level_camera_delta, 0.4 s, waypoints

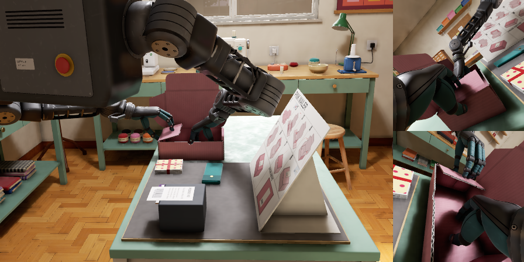R 5 524 1407, 1 100 1, -82 0 58, 42, tips 17 18 124, 21 73 125, 4 76 125, -12 78 122. L -139 456 1415, 52 85 7, -85 52 -4, 49, tips 15 -16 125, 22 -82 126, 4 -78 125, -13 -79 121. Base. Camera 1362, -1 31 95, 100 3 0

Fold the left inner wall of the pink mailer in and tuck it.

R499511494500500501502t499500500i500503501m500500500r500500500 L506507499495505519499t500500500i499503500m500499500r501500500 B500500500
